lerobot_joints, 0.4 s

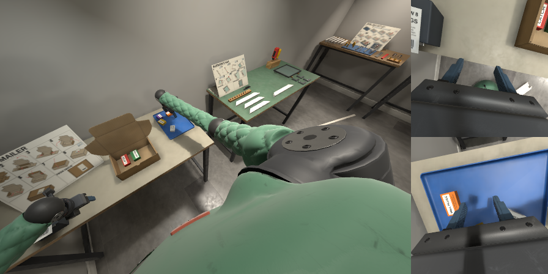R joints 45 19 -33 57 20 -94 101, 954 -347 67, 2 -26 -97, -100 -6 0, 59. L joints 26 64 -56 128 35 -73 61, 579 318 147, 37 0 -93, -1 -100 0, 70. Torso joints 932. Base. Camera 120 -43 845, 49 -38 -79, -60 -80 0
{"right_j1.pos": 44.6, "right_j2.pos": 19.0, "right_j3.pos": -33.0, "right_j4.pos": 56.8, "right_j5.pos": 20.3, "right_j6.pos": -93.5, "right_j7.pos": 100.6, "right_grip.pos": 54, "left_j1.pos": 26.0, "left_j2.pos": 64.4, "left_j3.pos": -56.3, "left_j4.pos": 128.0, "left_j5.pos": 35.4, "left_j6.pos": -72.7, "left_j7.pos": 61.0, "left_grip.pos": 63, "t1.pos": 932.3, "forward.pos": 0.0, "left.pos": 0.0, "turn_left.pos": 0.0}

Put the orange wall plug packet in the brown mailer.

{"right_j1.pos": 44.8, "right_j2.pos": 18.9, "right_j3.pos": -33.0, "right_j4.pos": 56.2, "right_j5.pos": 20.3, "right_j6.pos": -93.3, "right_j7.pos": 100.5, "right_grip.pos": 54, "left_j1.pos": 26.1, "left_j2.pos": 64.3, "left_j3.pos": -56.3, "left_j4.pos": 127.8, "left_j5.pos": 35.5, "left_j6.pos": -72.7, "left_j7.pos": 60.8, "left_grip.pos": 63, "t1.pos": 932.3, "forward.pos": 38.5, "left.pos": 0.0, "turn_left.pos": 0.0}
